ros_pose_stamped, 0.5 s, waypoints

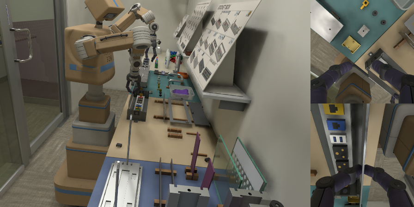R 264 -52 113, -3 31 -95, -100 0 4, 0, tips 0 -6 145, 0 7 146. L 350 236 281, 0 0 -100, 70 -71 0, 32, tips 0 24 146, 0 -24 147. Base. Camera 375 -1366 627, 3 91 -40, 99 2 12
right_pose: {position: {x: 0.2638, y: -0.0522, z: 0.1128}, orientation: {x: -0.696, y: 0.700, z: 0.124, w: 0.099}}
right_gripper: {position: 0.0000}
right_thumb: {thumb_x: 0.0000, thumb_y: -0.0062, thumb_z: 0.1450}
right_index: {index_x: 0.0000, index_y: 0.0066, index_z: 0.1457}
left_pose: {position: {x: 0.3501, y: 0.2357, z: 0.2811}, orientation: {x: 0.925, y: 0.380, z: -0.001, w: 0.000}}
left_gripper: {position: 0.0317}
left_thumb: {thumb_x: 0.0000, thumb_y: 0.0243, thumb_z: 0.1458}
left_index: {index_x: 0.0000, index_y: -0.0240, index_z: 0.1466}
base: {forward: 0.0000, left: 0.0000, turn_left: 0.000}

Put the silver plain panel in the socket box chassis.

right_pose: {position: {x: 0.2642, y: -0.0522, z: 0.0695}, orientation: {x: -0.696, y: 0.700, z: 0.123, w: 0.099}}
right_thumb: {thumb_x: 0.0000, thumb_y: 0.0185, thumb_z: 0.1298}
right_index: {index_x: 0.0000, index_y: -0.0288, index_z: 0.1213}
left_pose: {position: {x: 0.3502, y: 0.2358, z: 0.2810}, orientation: {x: 0.925, y: 0.380, z: -0.002, w: 0.000}}
left_gripper: {position: 0.0321}
left_thumb: {thumb_x: 0.0000, thumb_y: 0.0246, thumb_z: 0.1458}
left_index: {index_x: 0.0000, index_y: -0.0243, index_z: 0.1466}
base: {forward: 0.0000, left: 0.0002, turn_left: 0.000}
